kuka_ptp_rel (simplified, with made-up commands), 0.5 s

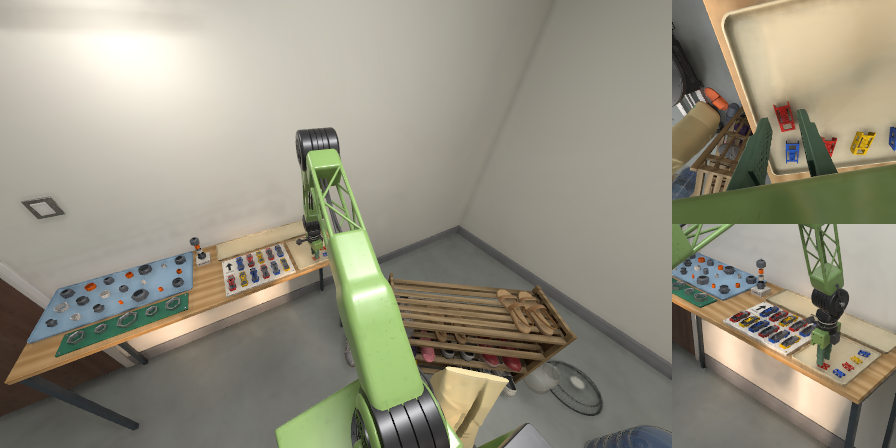R joints 10 59 102 0 19 76, 858 -142 26, 0 0 -100, 100 7 0, 33. Torso joints 816. Base. Camera 18 156 931, 71 -36 -61, -45 -89 0

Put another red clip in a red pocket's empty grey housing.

PTP_REL {A1 0.09, A2 0.51, A3 -0.26, A4 -0.01, A5 -0.24, A6 -0.08}
